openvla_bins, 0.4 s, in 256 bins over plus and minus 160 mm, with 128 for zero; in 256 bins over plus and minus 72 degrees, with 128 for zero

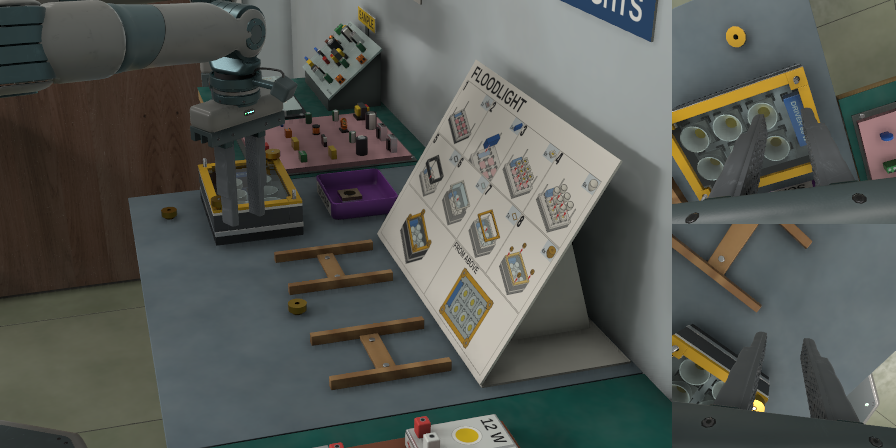R -131 -18 1393, 1 91 42, -71 31 -64, 37. L -179 -127 1592, 2 91 42, -6 -42 91, 37. Base. Camera 657, -2 -91 -42

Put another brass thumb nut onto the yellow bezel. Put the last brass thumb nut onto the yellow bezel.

151 156 98 127 73 103 74 93 139 110 127 66 99 74 128 128 128
